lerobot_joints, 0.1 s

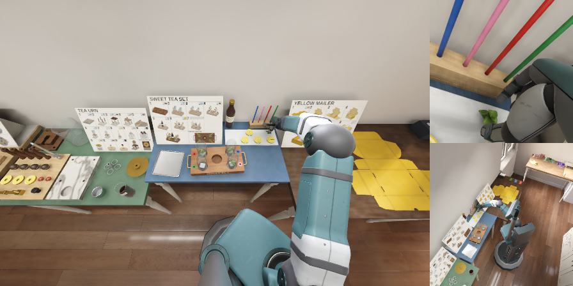R joints -31 57 80 5 9, 649 372 55, -2 10 -100, 92 40 2, 22, tips 15 21 124, 15 73 126, 6 44 74. Torso joints 674. Base. Head 44 57. Camera -9 222 792, 38 38 -84, 70 -71 0
{"j1.pos": -30.6, "j2.pos": 56.9, "j3.pos": 79.9, "j4.pos": 4.6, "j5.pos": 8.9, "grip.pos": 23, "thumb_x.pos": 15.1, "thumb_y.pos": 20.8, "thumb_z.pos": 124.3, "index_x.pos": 15.5, "index_y.pos": 72.8, "index_z.pos": 125.6, "middle_x.pos": 6.2, "middle_y.pos": 43.6, "middle_z.pos": 73.8, "t1.pos": 674.0, "forward.pos": 0.0, "left.pos": 0.0, "turn_left.pos": 0.0, "pan.pos": 44.4, "tilt.pos": 57.5}

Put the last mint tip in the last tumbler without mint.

{"j1.pos": -30.0, "j2.pos": 58.3, "j3.pos": 78.3, "j4.pos": 4.7, "j5.pos": 7.9, "grip.pos": 23, "thumb_x.pos": 15.3, "thumb_y.pos": 20.8, "thumb_z.pos": 124.4, "index_x.pos": 15.4, "index_y.pos": 72.2, "index_z.pos": 125.6, "middle_x.pos": 6.1, "middle_y.pos": 43.6, "middle_z.pos": 73.8, "t1.pos": 674.1, "forward.pos": 0.0, "left.pos": 0.0, "turn_left.pos": 0.0, "pan.pos": 44.4, "tilt.pos": 57.5}
